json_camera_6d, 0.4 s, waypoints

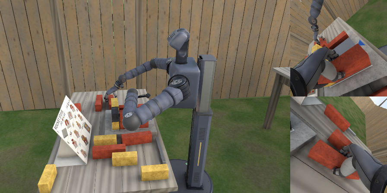R -291 42 2031, -1 90 43, -97 9 -21, 45, tips 15 17 124, 21 77 125, 4 77 125, -13 77 121, -27 89 109. L -77 115 1641, 0 90 43, 12 42 -90, 44, tips 14 -15 124, 21 -74 125, 4 -74 126, -12 -74 121, -27 -74 109. Base. Camera 951, 0 -90 -43
{"right": {"position": [-0.291, 0.042, 2.031], "rotation": [0.232, 0.418, -0.878, -0.973, 0.093, -0.212], "gripper": 0.045, "thumb": [0.015, 0.017, 0.124], "index": [0.021, 0.077, 0.125], "middle": [0.004, 0.077, 0.125], "ring": [-0.013, 0.077, 0.121], "little": [-0.027, 0.089, 0.109]}, "left": {"position": [-0.077, 0.115, 1.641], "rotation": [0.992, -0.053, 0.113, 0.125, 0.423, -0.897], "gripper": 0.044, "thumb": [0.014, -0.015, 0.124], "index": [0.021, -0.074, 0.125], "middle": [0.004, -0.074, 0.126], "ring": [-0.012, -0.074, 0.121], "little": [-0.027, -0.074, 0.109]}, "base": [0.000, 0.000, 0.000]}

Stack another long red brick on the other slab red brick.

{"right": {"position": [-0.288, 0.017, 2.015], "rotation": [0.335, 0.400, -0.853, -0.942, 0.137, -0.306], "gripper": 0.030, "thumb": [0.017, 0.047, 0.116], "index": [0.021, 0.059, 0.122], "middle": [0.004, 0.066, 0.123], "ring": [-0.013, 0.072, 0.121], "little": [-0.027, 0.087, 0.110]}, "left": {"position": [-0.077, 0.115, 1.640], "rotation": [0.992, -0.052, 0.114, 0.125, 0.424, -0.897], "gripper": 0.048, "thumb": [0.015, -0.012, 0.124], "index": [0.021, -0.076, 0.125], "middle": [0.004, -0.077, 0.126], "ring": [-0.012, -0.077, 0.122], "little": [-0.027, -0.076, 0.109]}, "base": [0.000, 0.000, 0.000]}
